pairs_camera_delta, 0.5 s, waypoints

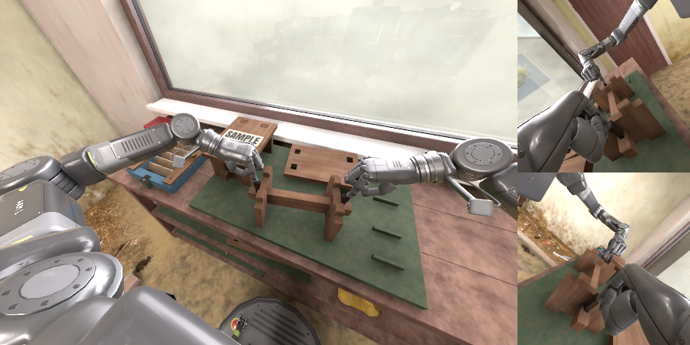R 240 55 449, -35 56 75, -91 -41 -12, 0, tips 21 44 80, 18 46 124, 6 44 74, -10 40 66, -22 39 60. L -12 17 502, 44 67 59, -87 15 47, 0, tips 21 -44 80, 17 -47 124, 6 -44 74, -10 -40 66, -23 -38 60. Base. Camera 527, -5 -68 -73

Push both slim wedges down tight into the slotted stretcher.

R: position x=+0 y=+20 z=+22 rotation rx=-0.6 ry=+0.6 rz=-0.8 thumb thumb_x=+1 thumb_y=+0 thumb_z=+0 index index_x=-1 index_y=+2 index_z=+0 middle middle_x=+0 middle_y=+0 middle_z=+0 ring ring_x=+0 ring_y=+0 ring_z=+0 little little_x=+0 little_y=+0 little_z=+0 | L: position x=+2 y=+21 z=+21 rotation rx=-0.1 ry=-0.6 rz=+1.0 thumb thumb_x=+0 thumb_y=+0 thumb_z=+0 index index_x=+1 index_y=+1 index_z=+0 middle middle_x=+0 middle_y=+0 middle_z=+0 ring ring_x=+0 ring_y=+0 ring_z=+0 little little_x=+0 little_y=+0 little_z=+0 | base forward=+0 left=+0 turn_left=+0.0
